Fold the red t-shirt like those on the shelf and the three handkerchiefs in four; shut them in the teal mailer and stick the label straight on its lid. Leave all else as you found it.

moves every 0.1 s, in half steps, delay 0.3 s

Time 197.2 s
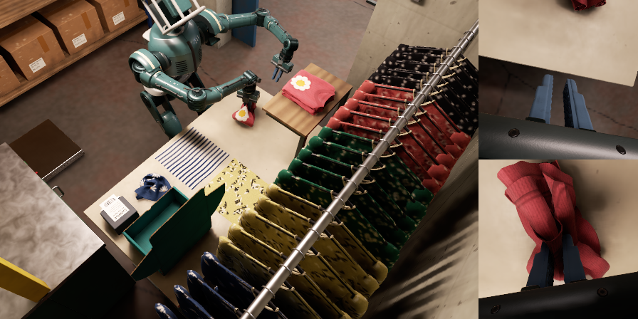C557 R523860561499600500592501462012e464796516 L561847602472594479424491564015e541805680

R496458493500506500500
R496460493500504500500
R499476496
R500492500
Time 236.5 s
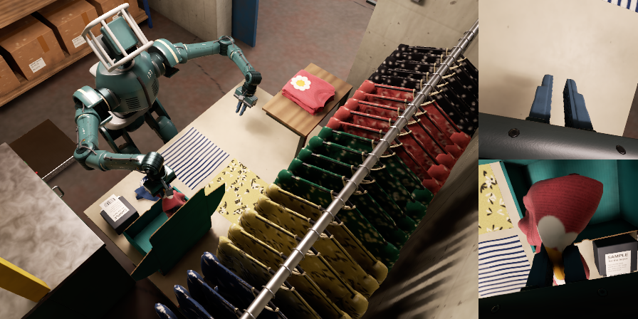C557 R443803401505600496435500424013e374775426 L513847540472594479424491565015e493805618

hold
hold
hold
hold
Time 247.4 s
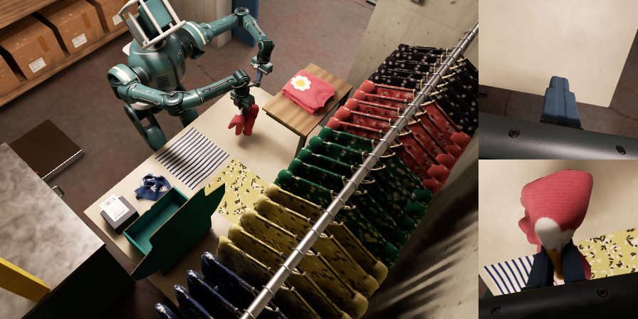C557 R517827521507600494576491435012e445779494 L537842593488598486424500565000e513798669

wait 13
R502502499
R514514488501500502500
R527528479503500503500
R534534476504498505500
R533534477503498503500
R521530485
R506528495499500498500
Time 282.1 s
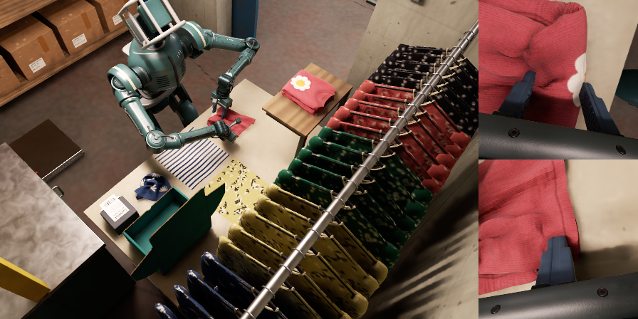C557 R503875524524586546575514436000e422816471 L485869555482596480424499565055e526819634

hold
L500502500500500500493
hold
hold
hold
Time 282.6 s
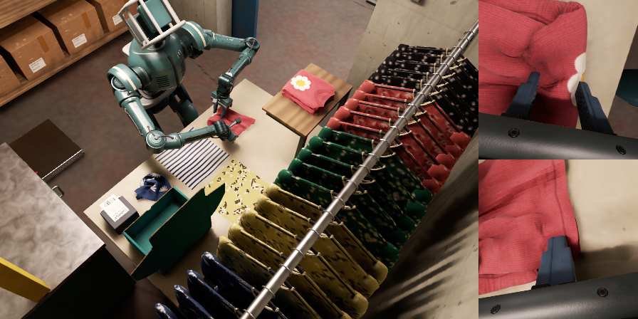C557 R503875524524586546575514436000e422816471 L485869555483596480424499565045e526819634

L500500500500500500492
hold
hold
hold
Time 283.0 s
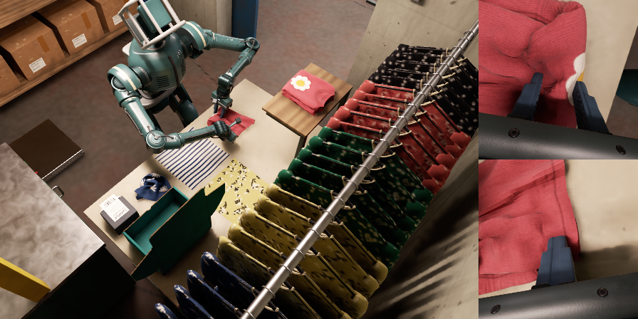C557 R503875524524586546575514436000e422816471 L485870555483597480424499565034e526819634

L502500499500500500492
hold
hold
hold
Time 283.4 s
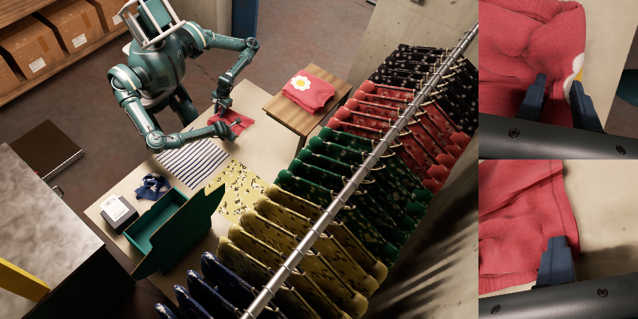C557 R503875524524586546575514436000e422816471 L485869555483597480424499565026e526819634

L500500500500500500493
hold
hold
hold
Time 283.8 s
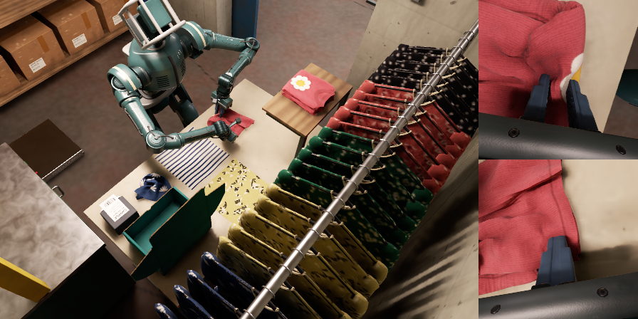C557 R503875524524586546575514436000e422816471 L485869555483597480424499565015e526819634

L500502500500500500492
L500502500500500500492
hold
L500500500
hold
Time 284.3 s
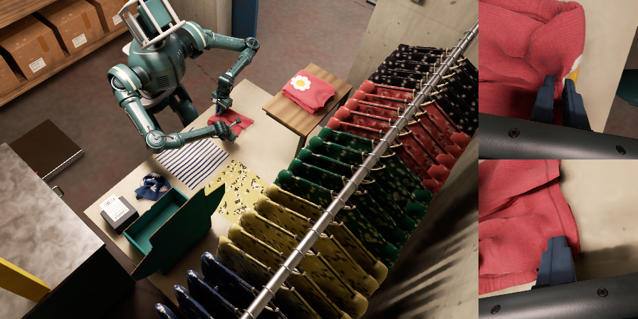C557 R503875524524586546575514436000e422816471 L485870555483597480424500565008e526819634

hold
hold
hold
hold
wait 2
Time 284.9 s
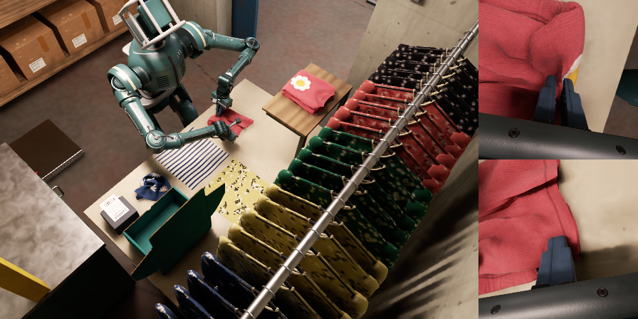C557 R503875524524586546575514436000e422816471 L485869555483597480424500565008e526819634

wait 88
L500500500
L497496503
L494494505
L494494505
L495494504
L495492507
L495492507
L494492505
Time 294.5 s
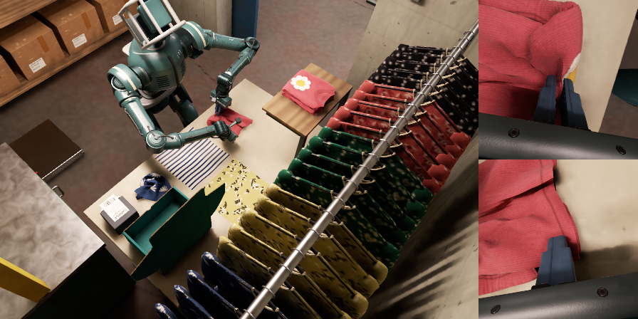C557 R503875524524586546575514436000e422816471 L484868556483597480424500565008e526819635

L494492505
L494494505
L494494505
L494492505
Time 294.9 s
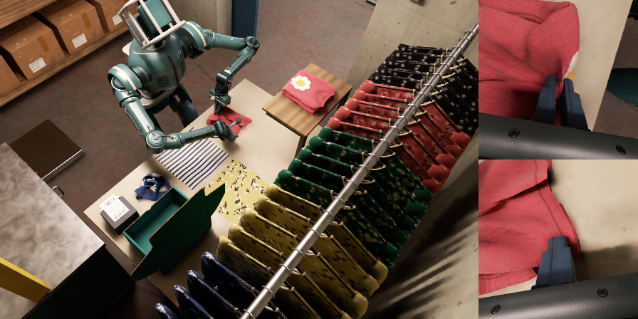C557 R503875524524586546575514436000e422816471 L482866557483597480424500565008e526818635

L494492505
L492494507
L494494505
hold
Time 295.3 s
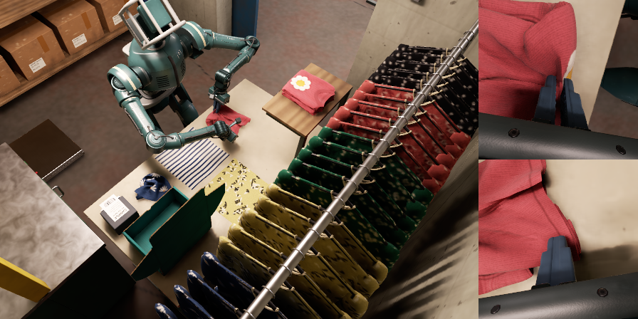C557 R503875524524586546575514436000e422816471 L481865558483597480424500565008e526818635

L500500500
hold
hold
hold
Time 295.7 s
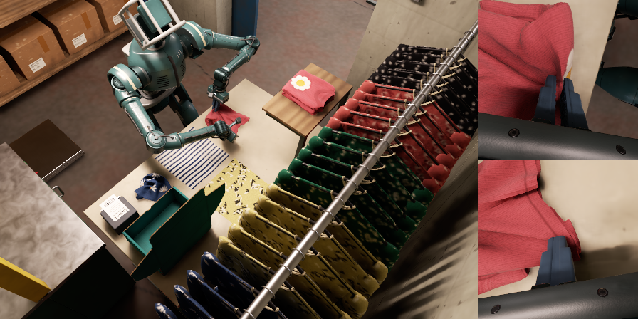C557 R503875524524585546575514436000e422816471 L480864559483597480424500565008e526818636

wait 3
R490484485498500501500
R479462473 L502496499
R473450468499500498500 L508480493502500499500
R467452471 L515464487
R464456470499500498500 L521454482503500497500
R462458472496500498500 L524450482
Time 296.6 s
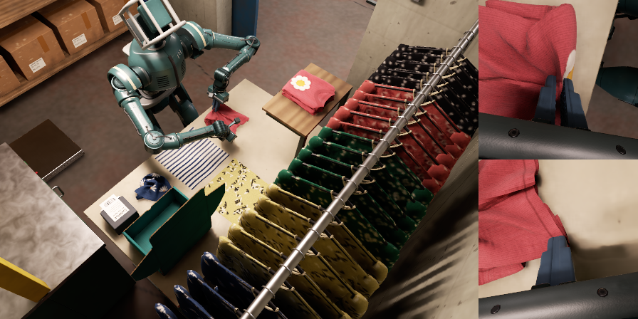C557 R501869521523586546575514436000e418813467 L481863559483597481424499565008e527817635

R461458470 L526446481503500497500
R461458470497498497500e456472477 L526446481
R461458470 L523446480503500497500
R462460474499500498500 L523446480
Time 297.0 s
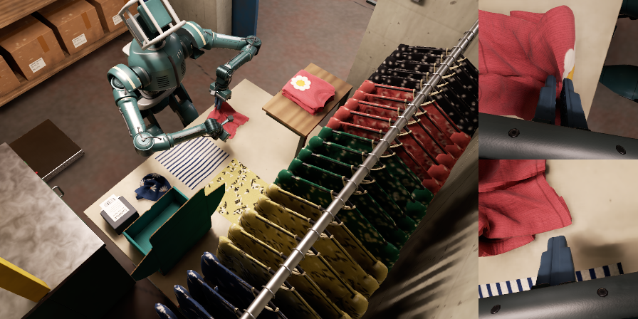C557 R493860514525586544575511435000e409808461 L485853555484597482424499565008e529812630

R474472482499500498500 L523444480502500496500
R489486491 L521442485e505464475
R497496497 L521442485503498497500
L518442484
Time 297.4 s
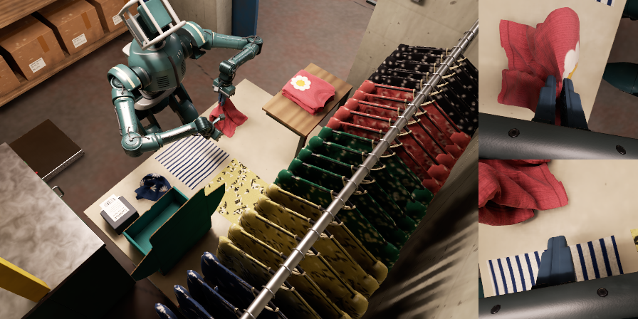C557 R484850508526586543576509435000e400803457 L490840551486598484424500565008e530807624

R500502500 L518440484503500497500
L517444486e502460477
L511466491e501468492
hold
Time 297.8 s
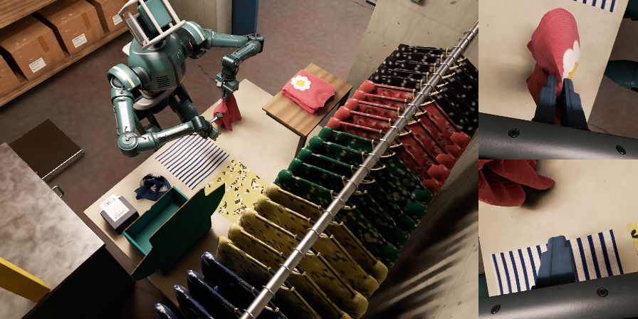C557 R484849507526586543576509435000e399803457 L495827547488598486424500565008e531799618

L500500500
hold
hold
hold
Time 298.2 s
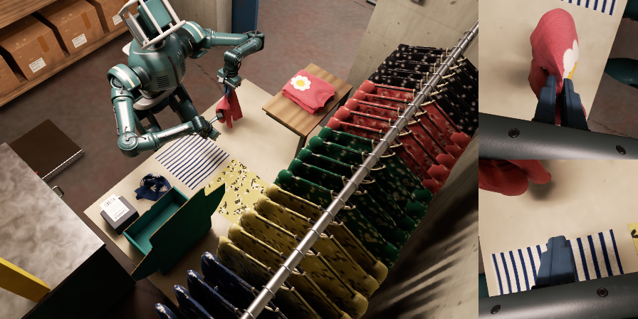C557 R484849508526586543576509435000e399803457 L497821546489598487424500565008e531795617

hold
hold
hold
hold
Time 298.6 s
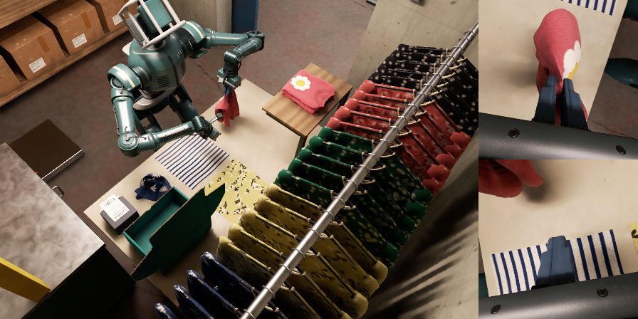C557 R484850507526586543576509435000e399803457 L496821546489598487424500565008e531795617

hold
hold
hold
hold
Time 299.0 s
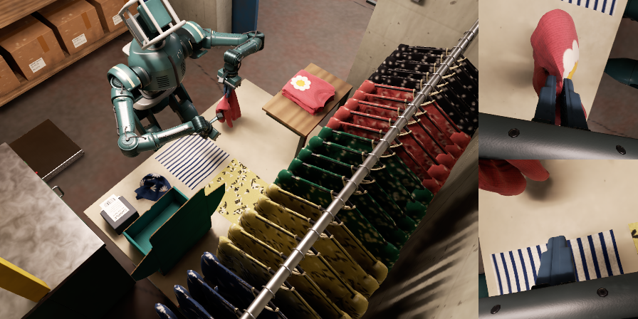C557 R484850507526586543576509436000e399803457 L496821546489598487424500565008e531795617

hold
hold
hold
hold
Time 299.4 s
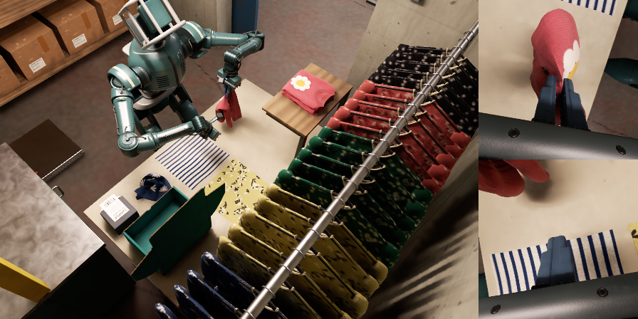C557 R484850507526586543576509436000e399803457 L496821546489598487424500565008e531795617

hold
hold
hold
hold
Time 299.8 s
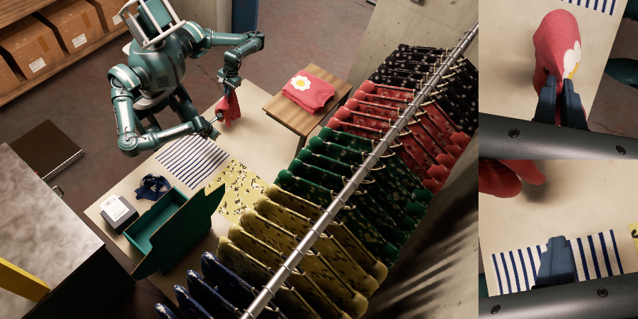C557 R484850507526586543576509435000e399803457 L496821546489598487424500565008e531795617

hold
hold
hold
hold
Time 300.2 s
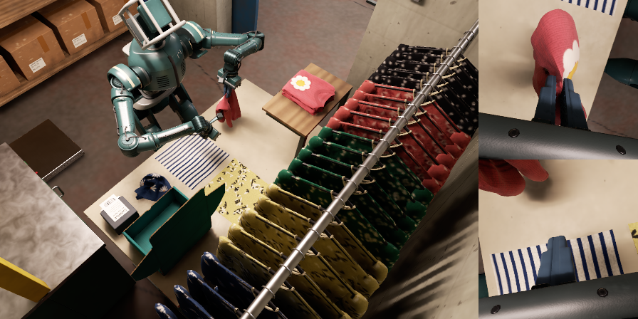C557 R484850507526586543576509435000e399803457 L496821546489598487424500565008e531795617

hold
hold
hold
hold
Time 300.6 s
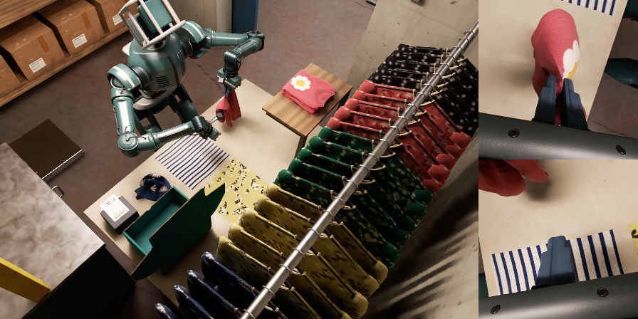C557 R484850507526586543576509435000e399803457 L496821546489598487424500565008e531795617

hold
hold
hold
hold
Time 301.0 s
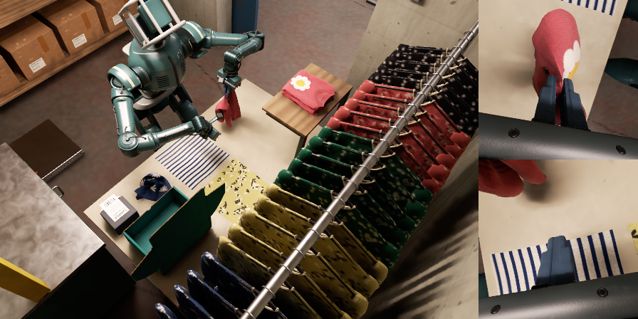C557 R484850507526586543576509435000e399803457 L496821546489598487424500565008e531795617

hold
hold
hold
R496500498 L498498494503488500500
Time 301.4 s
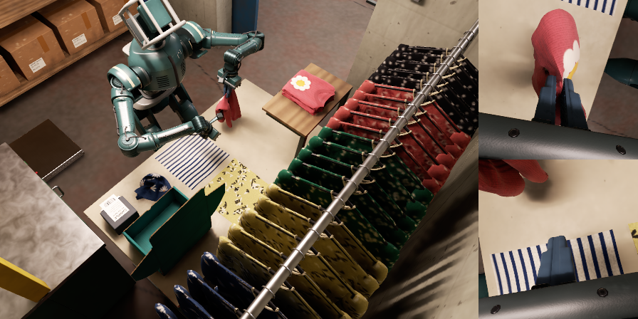C557 R484850507526586543576509435000e399803457 L496821546489598487424500565008e531795617

R493500495499500498500 L494496487504476502500
R490500495 L493496485503472503500
R490498495 L493496485503472503500
R492498494 L493494485504472502500
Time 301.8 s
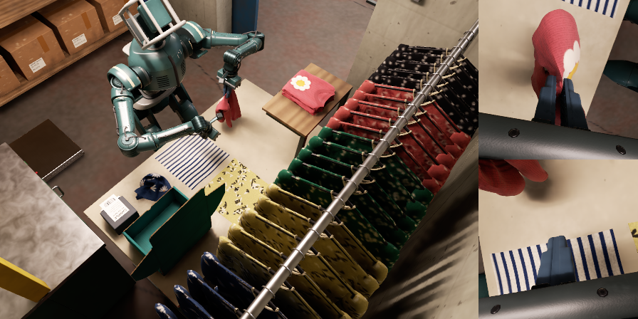C557 R483850507527587542576508435000e398803457 L496821544489599487418498558008e531794615

R492498494499500498500 L493494485504472502500
R490500495 L493494485503472503500
R490500495 L494496487503472503500
R490498495 L491496487504472502500
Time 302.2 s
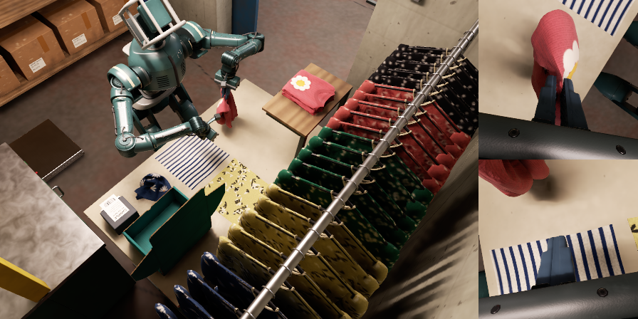C557 R481849506527587542576507435000e396803456 L494820541490599488408495539008e531793611

R492498494499500498500 L491494487504472502500
R493498495 L493494485503472503500
R493500495 L493496485503472503500
R490500495 L493496485504472502500
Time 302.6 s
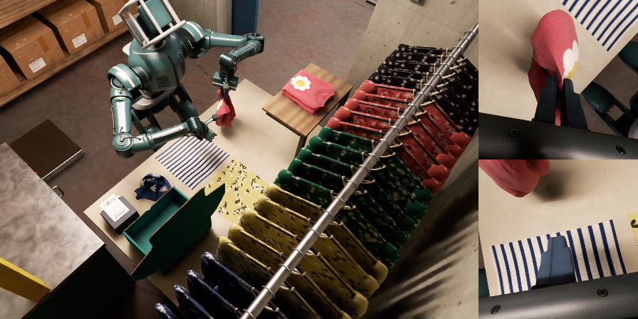C557 R479849505528587541576506435000e394803456 L492819538491599489402493518007e530791607

R490500495499500498500 L493496485504472502500
R490498495 L494498487503472503500
R490500495499500498500 L494500490501472502500
R489500496 L494502490503472500500
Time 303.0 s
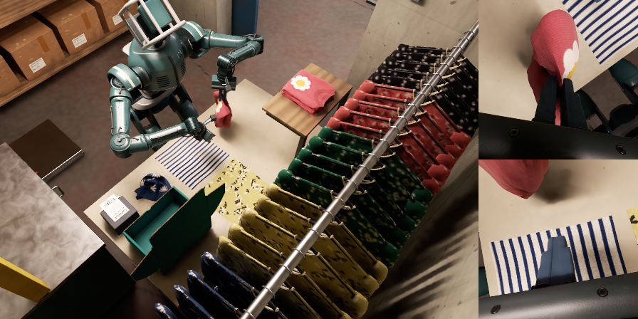C557 R477849504529587541576505435000e391803455 L491818535491599490400491496007e530789603

R489500499499500498500 L494502487504472502500e497486490
R490500498 L495502488504472502500e497488490
R490500495499500498500 L495502488503472500500
R489500496499500498500 L495504488503472500500
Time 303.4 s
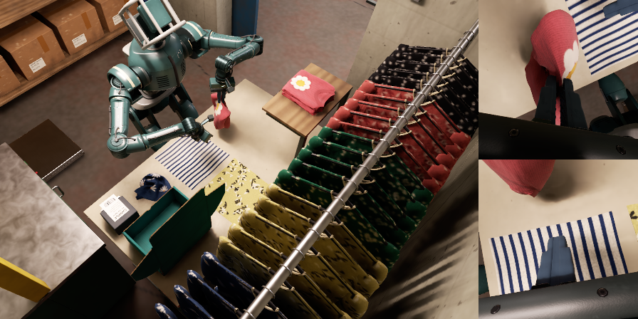C557 R475849503530587540576504435000e388803455 L489818532492599490404490475007e529787600

R487500498499500498500 L494502487501472502500
R489500496 L494502490503472503500
R489500496499500498500 L494504490504472502500
R489500496499500498500 L494504490503472500500
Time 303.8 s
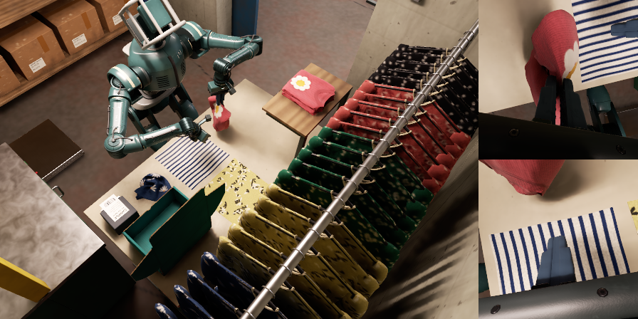C557 R472849502531587539576503435000e385802455 L488819530494599491411490455007e528786597

R489500496499500498500 L495502488503472500500
R490500498499500498500 L495502488504472502500
R490502498 L494506490503474503500
R492502497 L499518496500480503500
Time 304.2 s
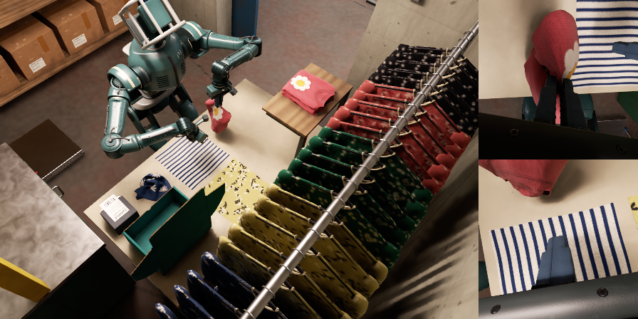C557 R470849501532587538576501435000e382802454 L487820527494600492423491436007e527785594

R493500498 L505532503497486503500
L513536515495492504500
L519534526494498505500
R501500502499500498500 L526532530492500507500
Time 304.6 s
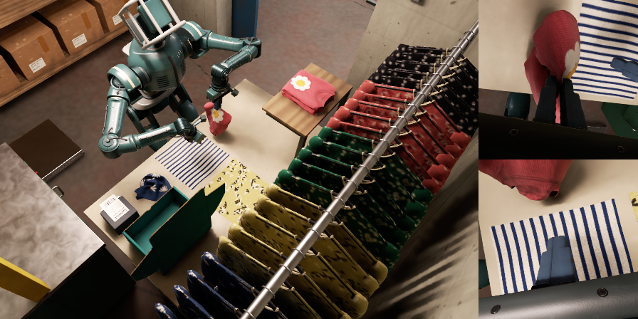C557 R468849501532587538576500435000e380802454 L487824526494599492435490425007e527787594

L527530532494500505500
R500500500500500500500 L526528533494500505500
L529528533492500507500e507518563
L530530535492500507500
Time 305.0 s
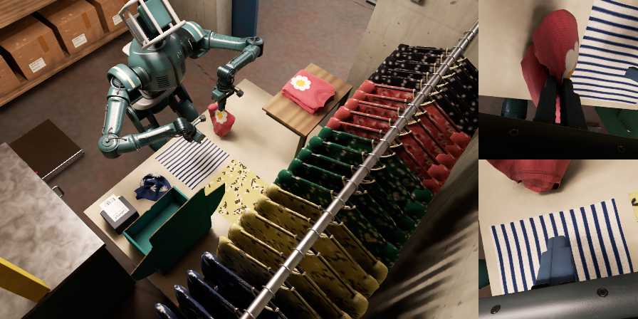C557 R468849501533587538576500435000e380802454 L492831532490599487436484425007e530794605

L529532536492502509500
L531534536489502509500
L533538538489500509500
L534540539489500509500
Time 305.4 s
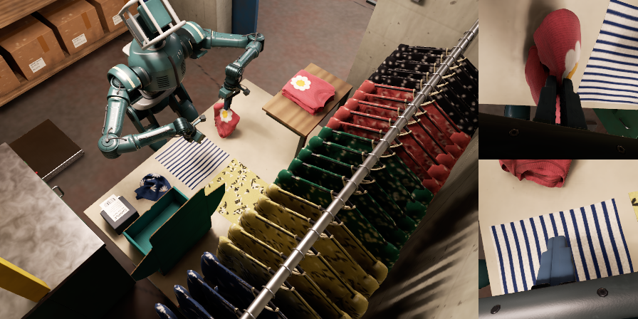C557 R468849501532587538576500435000e380802454 L498838540484597481437475426007e531799620

L532542541489500509500
L532542541491500508500
L533544538491500508500
L533544538489500509500
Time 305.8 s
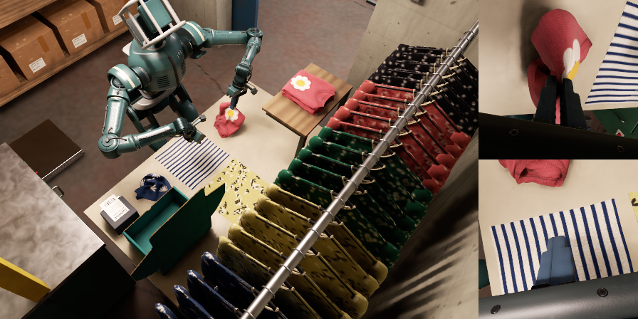C557 R468849501533587538576500435000e380802454 L506846549477594473439465429007e528804638

L534544539489500509500
L534544539489500509500
L533542538489500509500
L531538536491500508500
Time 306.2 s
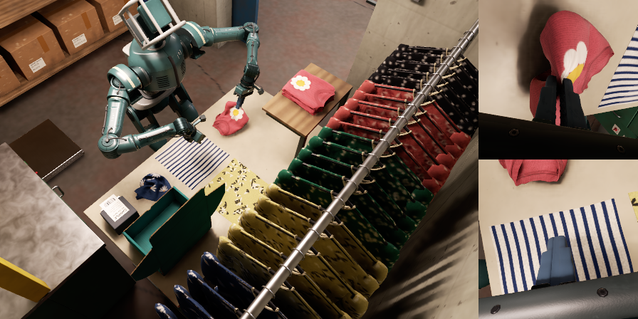C557 R468849501533587538576500435000e380802454 L513856557471590466442455432007e523806651

L529534533491500508500
L523524527491500508500
L517516520492500507500
L508508509
